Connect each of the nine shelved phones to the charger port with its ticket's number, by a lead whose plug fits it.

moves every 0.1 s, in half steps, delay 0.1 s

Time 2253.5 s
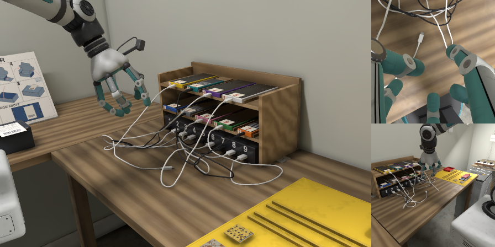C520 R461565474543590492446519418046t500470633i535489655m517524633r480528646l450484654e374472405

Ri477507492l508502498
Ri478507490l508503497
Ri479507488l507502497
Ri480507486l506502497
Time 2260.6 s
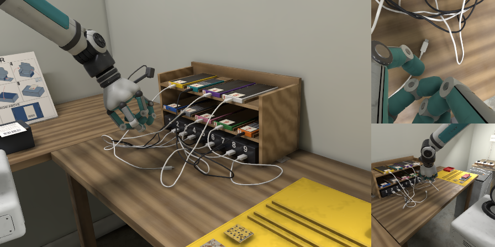C520 R468588476548588495453520414021t500470633i479506590m508508630r514499615l510490616e384473417

R521570503500492496500m492491489
R521568503500492496500
R516554500500494496500l505512488
R510538499502494497500
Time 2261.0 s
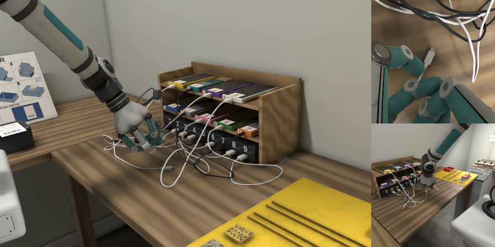C520 R472602477551586497458521412020t500470633i479506590m507507629r514499615l510490615e393475426

R504518500m492491489
hold
hold
Rl505512488
R502500497m495497496r499495495l502505495
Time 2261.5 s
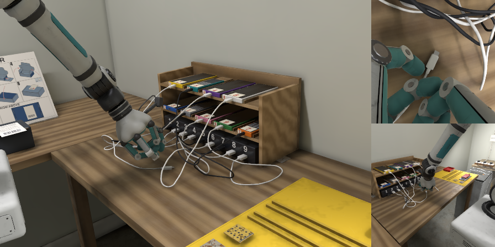C520 R473605477551586499460522411019t500470633i479506590m507507629r514499615l510489615e395475428

R507508495
R512518495
R517530494m496496496l502505495
R519534495r499495495
